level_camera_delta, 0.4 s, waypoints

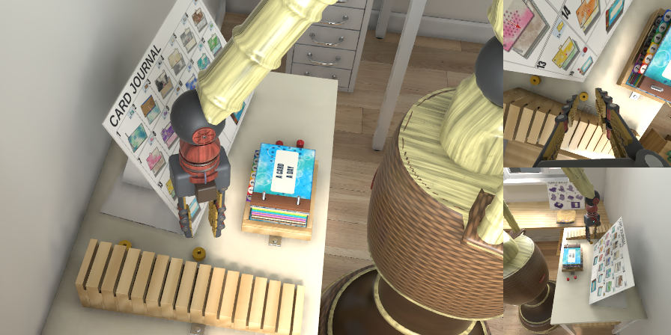R -45 998 694, 0 100 0, 95 -1 30, 36. Camera 1876, 3 77 64, 100 -5 0

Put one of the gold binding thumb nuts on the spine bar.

R497510499500490501500
